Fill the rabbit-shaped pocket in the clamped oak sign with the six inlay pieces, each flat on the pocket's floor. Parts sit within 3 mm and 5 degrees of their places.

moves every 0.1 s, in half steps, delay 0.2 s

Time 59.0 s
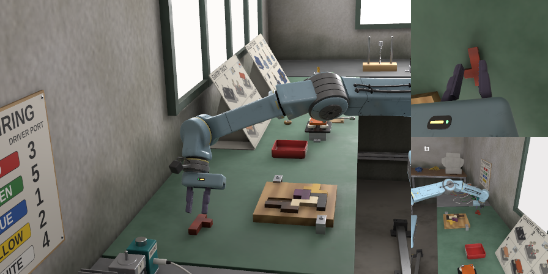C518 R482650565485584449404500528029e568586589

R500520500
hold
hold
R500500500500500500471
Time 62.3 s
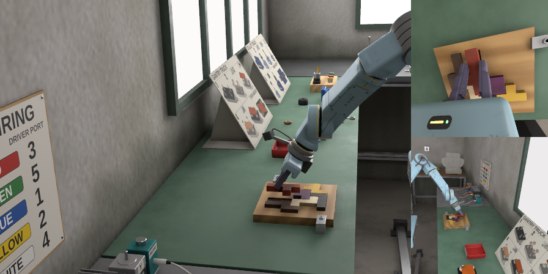C518 R540645596449585513525500597020e610546549

hold
R500500500
hold
hold
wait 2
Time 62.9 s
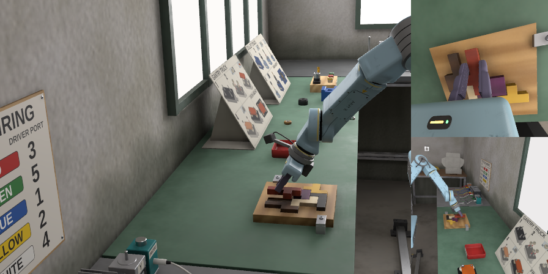C518 R540646596448585513526501597020e609547548

R500502500
R500506500
R498506498
R498506498
R500506500
R500508500
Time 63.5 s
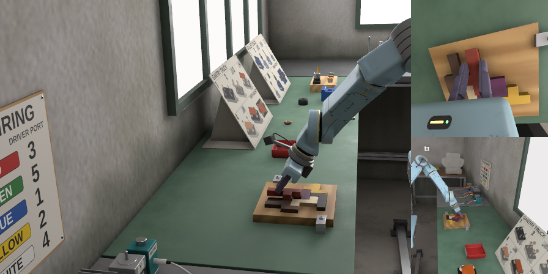C518 R540647595448585513526501597020e609548548

R500508500
R502506500
R502506500
R502506500
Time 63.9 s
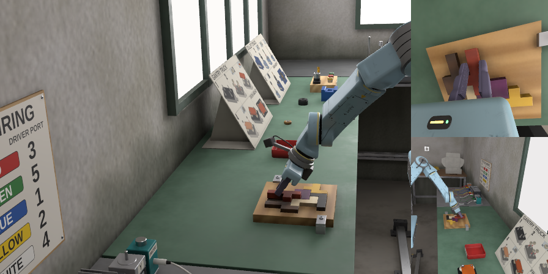C518 R540649595448585513526501597020e608550547

R500506500
R500506500
R500506500
hold
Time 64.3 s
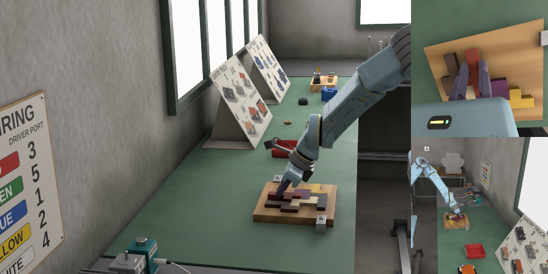C518 R540650595448585513526501597020e608552546

R500506500
R500508500
R498508502
R500504502
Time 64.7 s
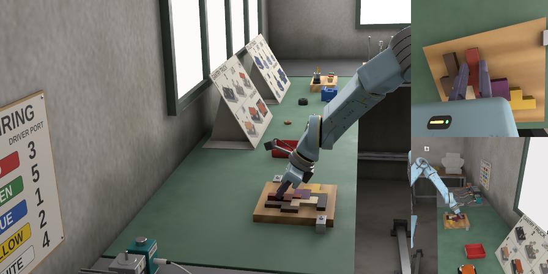C518 R540651595448585513526501597020e608553545

hold
R500502500
hold
hold
R500502500500500500510
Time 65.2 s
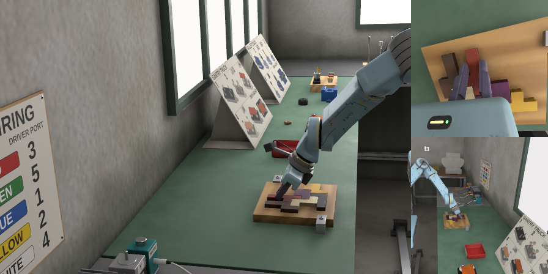C518 R540651595448585513526501597020e607553545

R500502502500500500507
hold
R500500500
hold
hold
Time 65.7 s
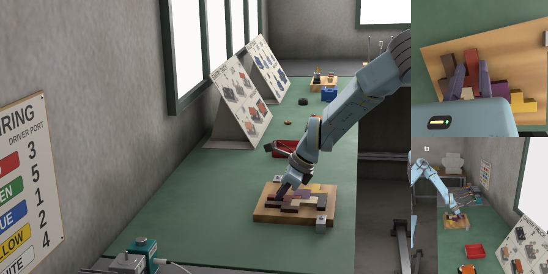C518 R540652595448585513526501597027e607554545

hold
R502500502
R503500505
R501500504
R500498502
R500490500
R500480498
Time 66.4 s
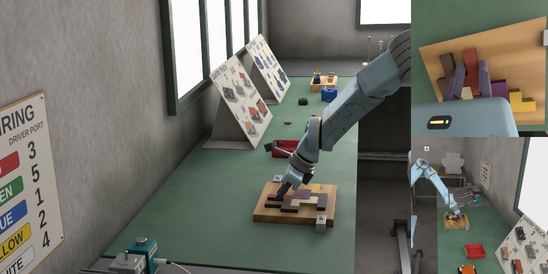C518 R540652596448585513526501597027e607554546

R499458487
R497440475
R496438460
R494446450500502498500
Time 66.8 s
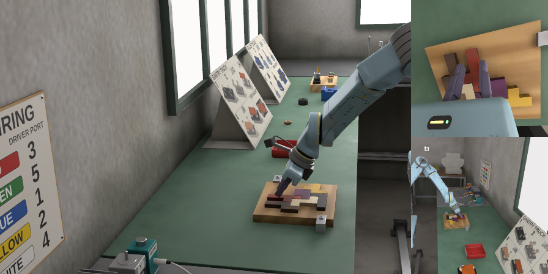C518 R540645594448585513526501597027e611544550

R493448443500500498540e527426557
R493454456500500502540e524452534
R493466464500500502540e527486496
R496474469500500500532e532508466
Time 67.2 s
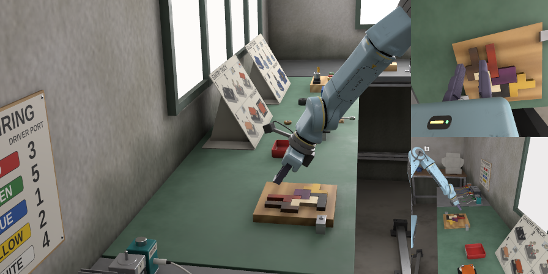C518 R539633584449585513526501597035e617529559

R498474469e536518454
R498472471e534518456
R496464471e535516458
R496450469e540512463
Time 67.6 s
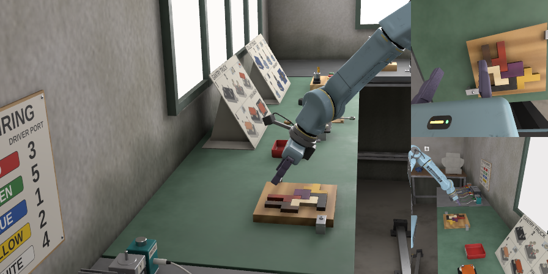C518 R538627577448585513526501597072e625532551

R497454475e536510473
R499470487e522508482
R498486498
R500496500
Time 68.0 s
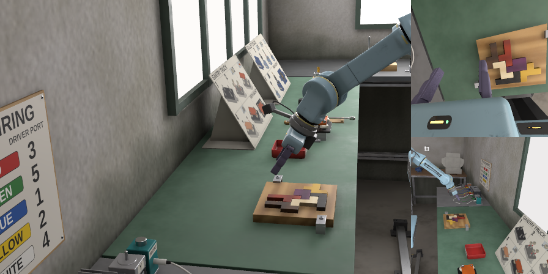C518 R538618571448585513526501597072e632534545

hold
hold
hold
hold
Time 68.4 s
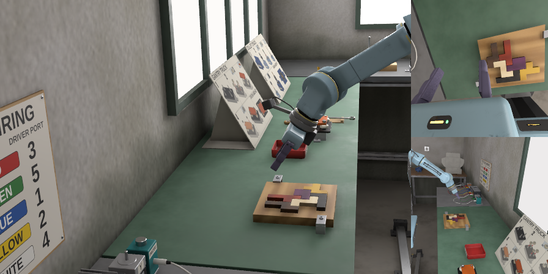C518 R538616571448585513526501597072e632534545

hold
hold
hold
hold
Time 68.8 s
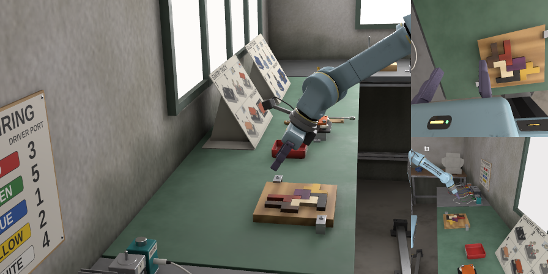C518 R538617571448585513526501597072e632534545

hold
hold
hold
hold
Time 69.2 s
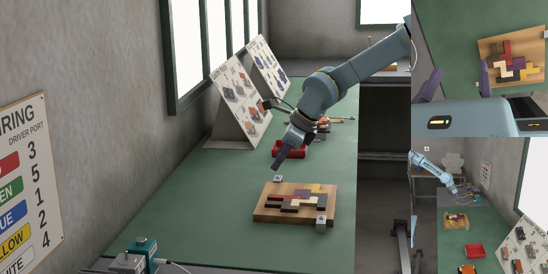C518 R538617571448585513526501597072e632534545

done
